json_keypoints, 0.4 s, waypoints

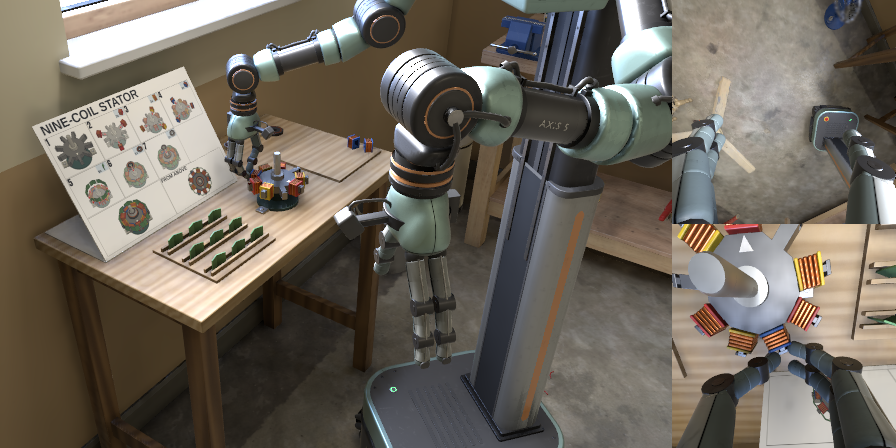R 486 -341 73, 0 0 -100, 77 64 0, 7, tips 0 -12 144, 12 12 146, -12 12 146. L 464 547 376, 0 0 -100, 0 -100 0, 126, tips 0 75 145, 12 -74 147, -12 -74 147. Base. Camera 711 1052 835, -26 -80 -54, -96 29 4
{"right": {"points": [485.8, -340.1, 192.7, 475.4, -349.2, 72.7, 496.2, -332.1, 72.7], "thumb": [0.0, -12.1, 144.0], "index": [11.5, 12.2, 146.2], "middle": [-11.5, 11.7, 145.9]}, "left": {"points": [464.7, 547.0, 495.6, 464.4, 473.8, 375.7, 464.4, 619.9, 375.4], "thumb": [0.0, 75.1, 145.4], "index": [11.5, -74.1, 146.5], "middle": [-11.5, -74.1, 146.5]}, "base": [0.0, 0.0, 0.000]}

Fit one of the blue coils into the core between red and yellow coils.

{"right": {"points": [438.5, -393.5, 215.2, 424.0, -403.7, 95.2, 453.1, -384.4, 95.2], "thumb": [0.0, -19.5, 145.6], "index": [11.5, 18.8, 146.8], "middle": [-11.5, 19.1, 146.9]}, "left": {"points": [464.8, 547.4, 495.3, 464.6, 474.2, 375.4, 464.6, 620.3, 375.2]}, "base": [-0.1, 0.0, 0.000]}
